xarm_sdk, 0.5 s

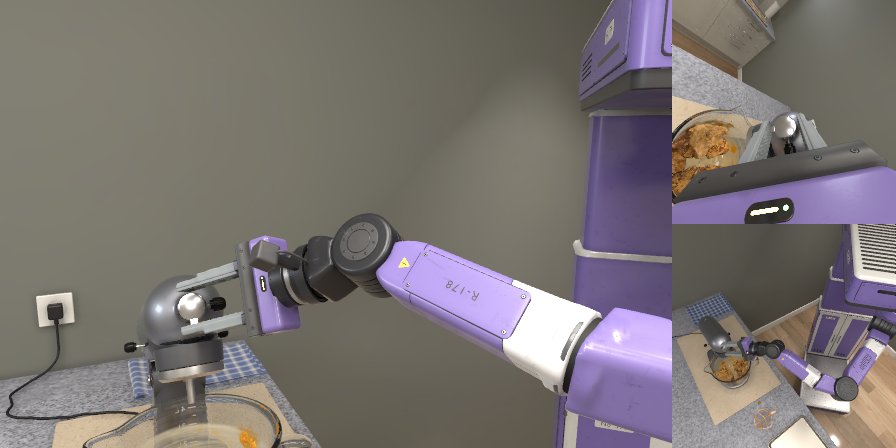R 527 -741 407, -2 -94 -34, -31 -32 90, 45. Camera 1066 -340 629, -92 -35 -17, -35 94 0
arm.set_servo_cartesian([526.5, -740.6, 406.7, 110.8, -16.6, -7.7])
arm.set_gripper_position(345)

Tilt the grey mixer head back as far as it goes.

arm.set_servo_cartesian([463.1, -804.1, 469.8, 119.8, -23.0, -10.9])
arm.set_gripper_position(266)
